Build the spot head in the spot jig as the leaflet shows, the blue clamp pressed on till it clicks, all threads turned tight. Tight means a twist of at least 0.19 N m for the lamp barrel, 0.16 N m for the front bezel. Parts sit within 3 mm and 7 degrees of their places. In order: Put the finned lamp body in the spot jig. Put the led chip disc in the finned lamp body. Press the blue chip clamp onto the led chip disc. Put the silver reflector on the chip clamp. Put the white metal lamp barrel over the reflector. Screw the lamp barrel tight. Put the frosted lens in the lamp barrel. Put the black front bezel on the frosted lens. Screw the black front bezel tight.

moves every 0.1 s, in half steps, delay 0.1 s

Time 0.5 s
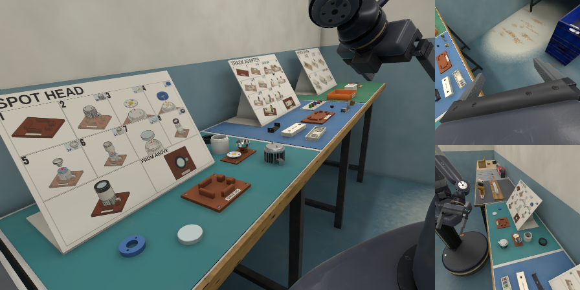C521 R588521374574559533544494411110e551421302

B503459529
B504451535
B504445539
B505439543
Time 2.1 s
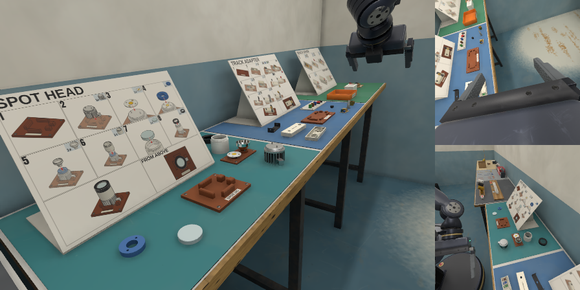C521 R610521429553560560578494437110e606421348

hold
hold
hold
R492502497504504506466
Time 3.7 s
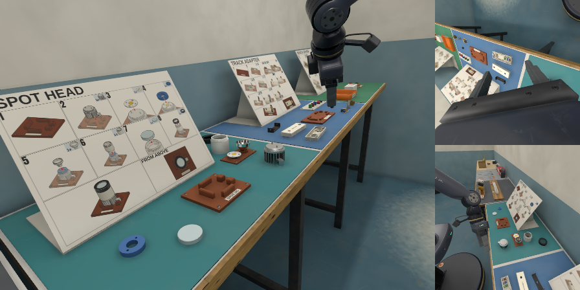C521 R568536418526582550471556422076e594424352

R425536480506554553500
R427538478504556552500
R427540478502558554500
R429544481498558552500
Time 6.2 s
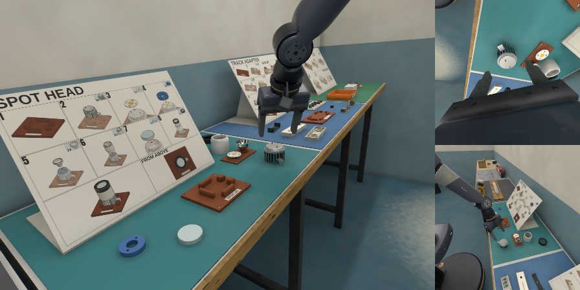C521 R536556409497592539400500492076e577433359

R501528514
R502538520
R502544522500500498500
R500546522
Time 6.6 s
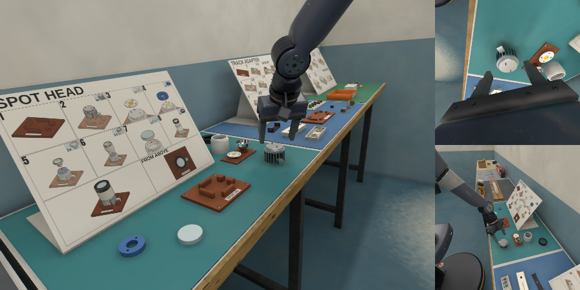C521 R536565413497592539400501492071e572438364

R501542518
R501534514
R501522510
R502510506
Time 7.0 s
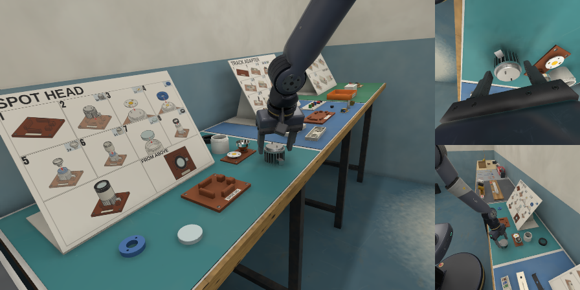C521 R535572416498592539400501492071e568443369

hold
R500500500
hold
hold
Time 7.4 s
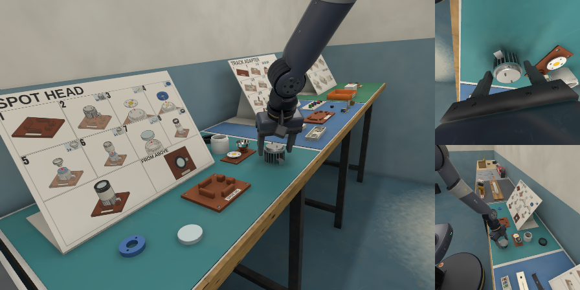C521 R535573416498592539400501492071e568444370

R502498498500500500460
R502498498500500500460
R502498500500500502460
R502498500500500502460
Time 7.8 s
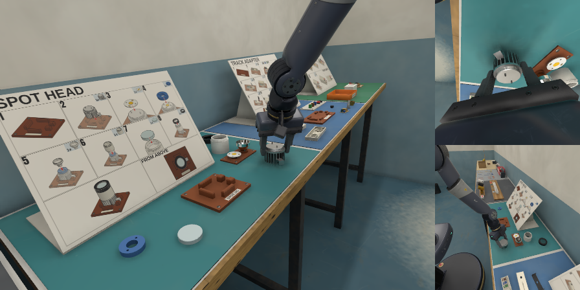C521 R535573416497592539400501492057e568444370

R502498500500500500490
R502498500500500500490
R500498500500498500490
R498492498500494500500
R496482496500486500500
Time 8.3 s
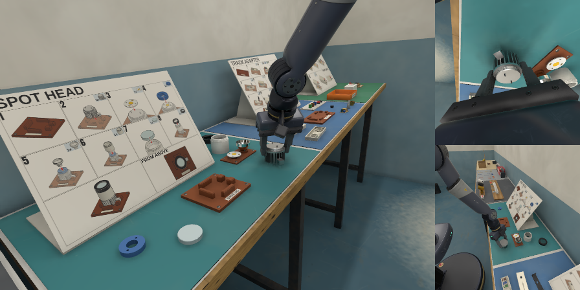C521 R535573416497592539400501491057e568444370

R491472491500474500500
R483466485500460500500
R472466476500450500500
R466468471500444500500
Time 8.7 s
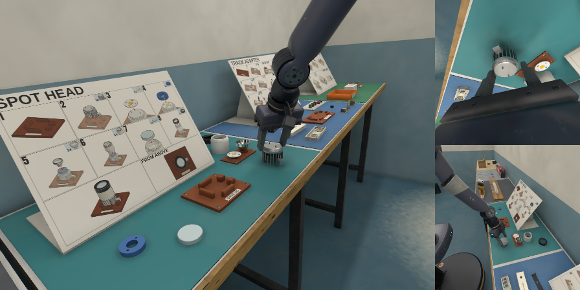C521 R531566413486592537407501463058e572439366

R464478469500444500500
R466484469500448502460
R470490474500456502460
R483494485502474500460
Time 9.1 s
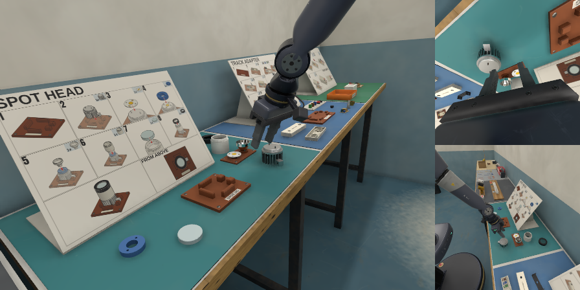C521 R524563407474592529425500433041e574437364

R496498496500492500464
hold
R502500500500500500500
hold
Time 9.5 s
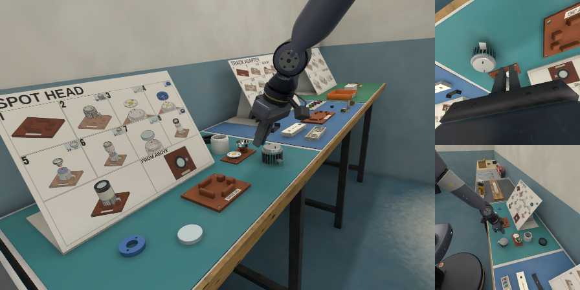C521 R523562406472592528430500428005e575436364

hold
R504498500500504500540
R506498502498510500540
R512496503498520500540
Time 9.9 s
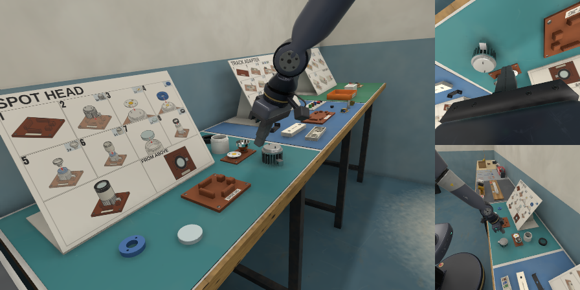C521 R523562406473592528429500430004e574436363

R516496505498528498540
R520494506498538498540
R524492506498546498540
R526490506498550500540
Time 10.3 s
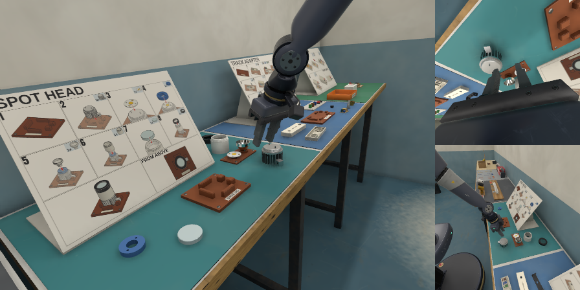C521 R527561407483593533412501453044e574436362

R527492508500552500500
R527494508502550500500
R524496506502544500500
R516498503502532500500
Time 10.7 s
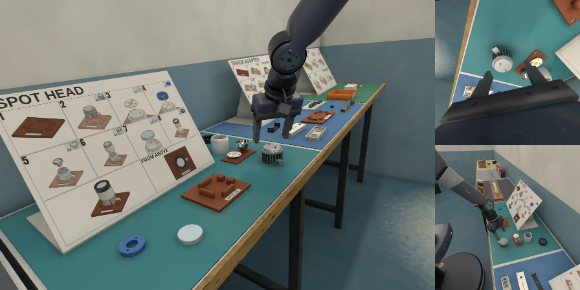C521 R532560409495593537401501484075e574435361

R510498503502520500500
R506498500502510500500
hold
hold
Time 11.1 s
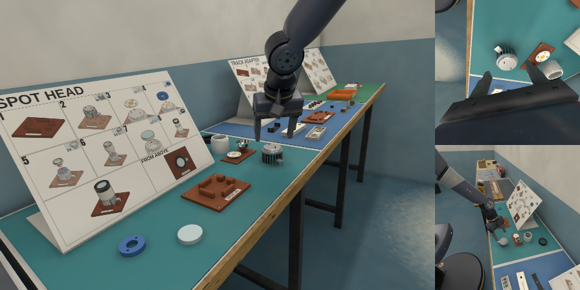C521 R533560409500592539400501497075e573436361

hold
R504508504500500500496
R503518508
R503532514
R503542518
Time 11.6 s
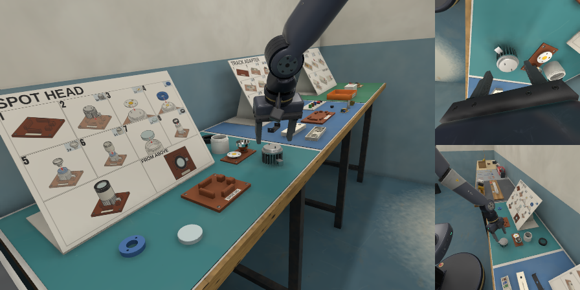C521 R534563411500592539400501497071e572437362

R502544520
R501538518
R501526512
R502514506
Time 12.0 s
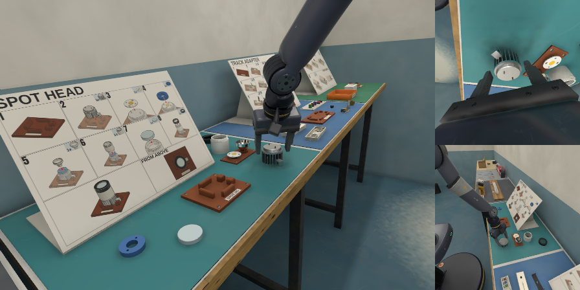C521 R534572415500592539400501497071e567444368

R502504502
hold
hold
R502500498500500500460
R502500498500500500460
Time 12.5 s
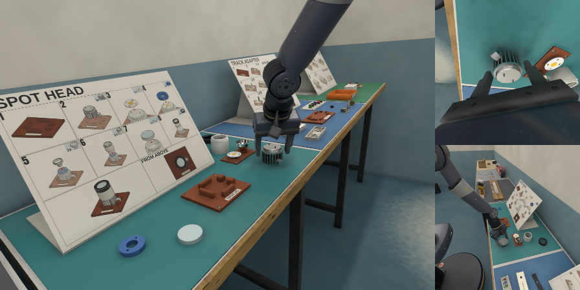C521 R534573415500592539400501497071e566445369

R502498500500500500460
R502498500500500500460
R502498500500500500490
R502498500500500502490
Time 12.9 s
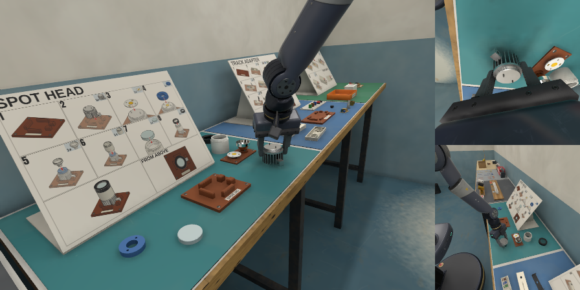C521 R534573415500592539400501497057e566445369

R500498500500500502490
R500498500500500500500
R500494498500496500500
R498486496500490500500
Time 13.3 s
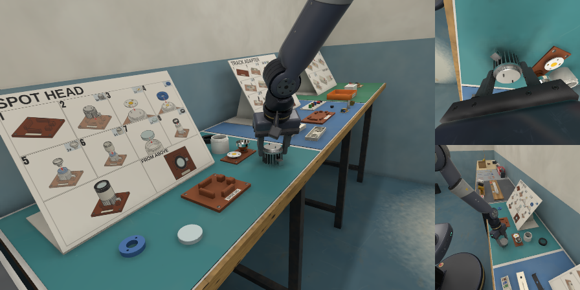C521 R534573415499592539400501497057e566445369

R492476493500480500500
R483468487500464500500
R474464476502450500500
R464464469502440500500
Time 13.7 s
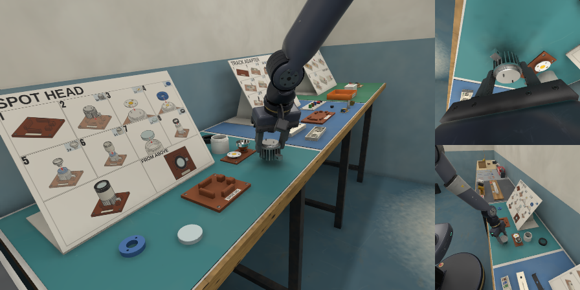C521 R531568413491592538403501476057e569441367

R459470463500436500500
R457480463500440500500
R461486465500446500500
R464490467500448500500
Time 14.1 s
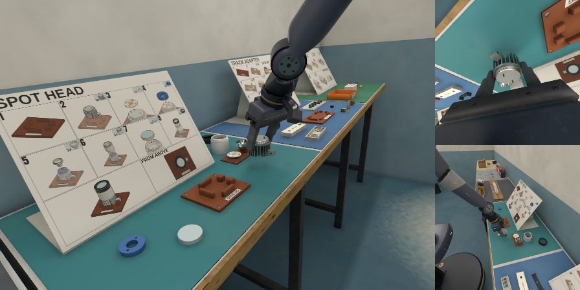C521 R521563405476592531423501436057e572437362

R466492467500450500500
R466494467500452502500
R466496467500452502500
R465498465502448500500
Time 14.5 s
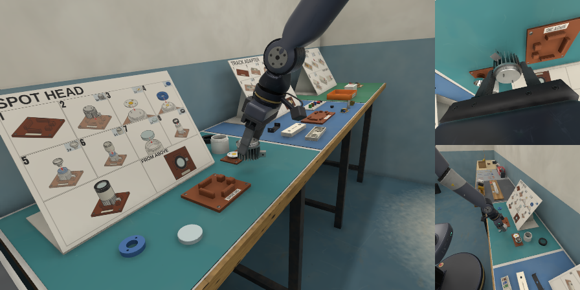C521 R514562398466592519451500413057e572437361

R463500461502444500500
R459500457500438500500
R456502452500434500500
R454504448500428500500
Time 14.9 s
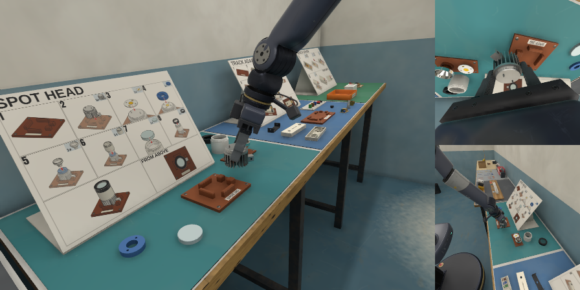C521 R505562389461592504492501400057e570439361

R456508450500428500500
R461506457500436500500
R471506466500450500500
R482504477500466500500
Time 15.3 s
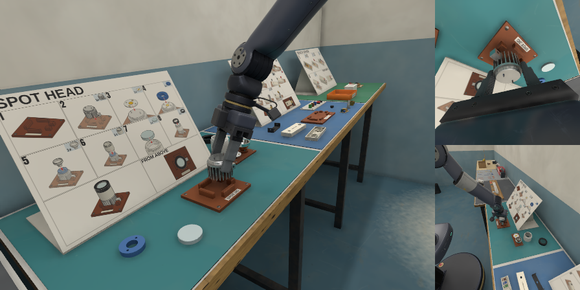C521 R494564378465592483544500410057e562445362

R491502487500480502500
hold
hold
R502496500500500500500
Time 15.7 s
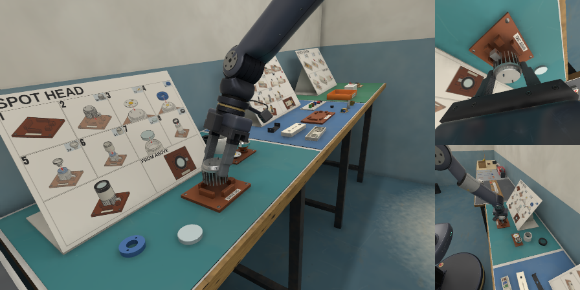C521 R493565377466592480552500415057e561446363

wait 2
R502498500
R502500500
R502504500
R502506502
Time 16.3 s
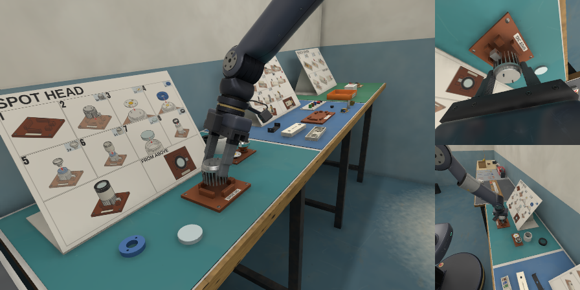C521 R493565377466592480552500415057e561446363

R502508502
R502508500498500500500
R502508500
R502508500
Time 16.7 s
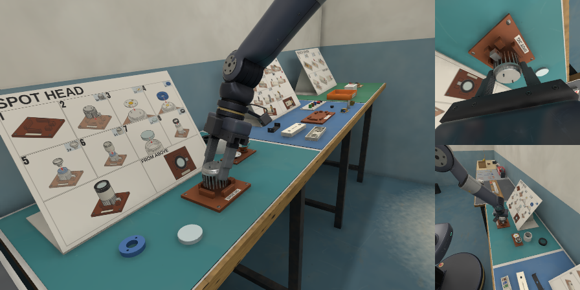C521 R493567377466592479552500415057e560448363

R504508500
R504508500
R502508500
R502508500
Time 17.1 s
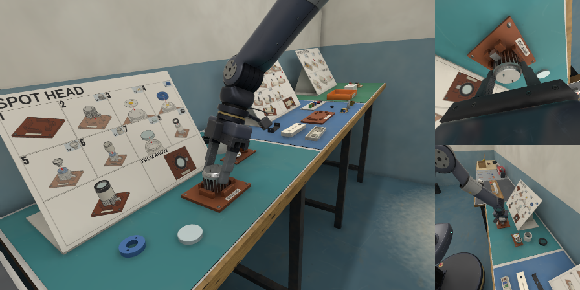C521 R493569377466592479552499415057e558449364

R502506500
R502504500
hold
hold
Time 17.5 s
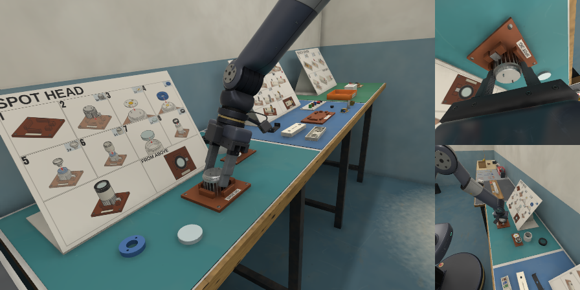C521 R493571377466592479552500415057e558450365

R502500498500500500511
hold
hold
hold
